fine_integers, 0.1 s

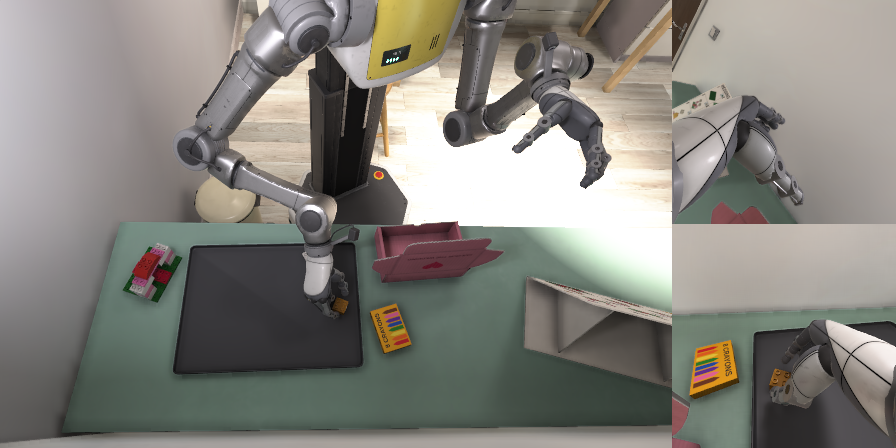R 489 -361 43, 41 31 -86, 60 -80 0, 26, tips 14 21 134, 16 80 136, 7 47 80, -11 43 71. L 525 15 440, 47 -86 -20, -88 -46 -10, 104, tips 9 10 133, 25 -112 135, 6 -113 135, -11 -113 131. Base. Camera 677 -520 943, -38 25 -89, 47 88 5
48905,-36087,4325,-27253,-9127,-7580,2607,1376,2135,13417,1620,8007,13563,662,4718,7991,-1090,4349,7149,52477,1503,44034,17168,-11399,14851,10370,877,986,13311,2492,-11248,13484,650,-11252,13532,-1138,-11327,13128,0,0,0

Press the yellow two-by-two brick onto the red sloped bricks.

48932,-36091,2909,-27248,-9116,-7589,1933,1476,2635,13417,1620,7407,13563,714,4737,7994,-1092,4349,7159,52473,1498,44039,17155,-11395,14866,10370,878,986,13311,2493,-11249,13484,650,-11251,13532,-1138,-11326,13128,5,-19,2
